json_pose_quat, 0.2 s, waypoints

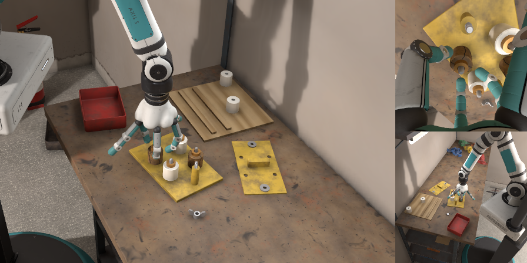R 454 82 65, 0 0 -100, 73 -68 0, 52, tips 0 -34 147, 113 -37 129, 19 27 147, -20 27 146, -112 -36 130. Base. Camera 583 -946 948, -2 78 -62, 100 7 7
{"arm": {"position": [0.454, 0.082, 0.065], "rotation": [0.002, -0.917, -0.399, 0.001], "gripper": 0.052, "thumb": [0.000, -0.034, 0.147], "index": [0.113, -0.037, 0.129], "middle": [0.019, 0.027, 0.147], "ring": [-0.020, 0.027, 0.146], "little": [-0.112, -0.036, 0.130]}, "base": [0.000, 0.000, 0.000]}

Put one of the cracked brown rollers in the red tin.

{"arm": {"position": [0.455, 0.082, 0.050], "rotation": [0.000, -0.918, -0.397, -0.002], "index": [0.112, -0.037, 0.129], "middle": [0.020, 0.027, 0.146], "ring": [-0.020, 0.028, 0.147], "little": [-0.114, -0.037, 0.128]}}
